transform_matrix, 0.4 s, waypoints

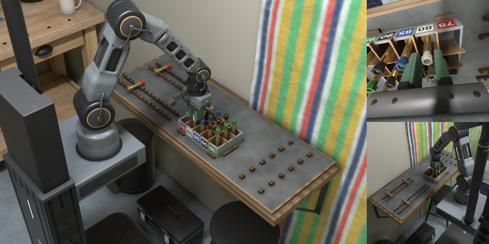R 405 -115 112, -2 -1 -100, 2 100 -1, 23. Base. Camera -535 -1077 1216, 51 56 -65, 74 -67 1
matrix: -1.000 0.018 -0.019 0.405 0.018 1.000 -0.006 -0.115 0.019 -0.006 -1.000 0.112; gripper: 0.023
base: 0.000 0.000 0.000

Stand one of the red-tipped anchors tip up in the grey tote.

matrix: -1.000 0.018 -0.019 0.448 0.018 1.000 -0.006 -0.073 0.018 -0.007 -1.000 0.144
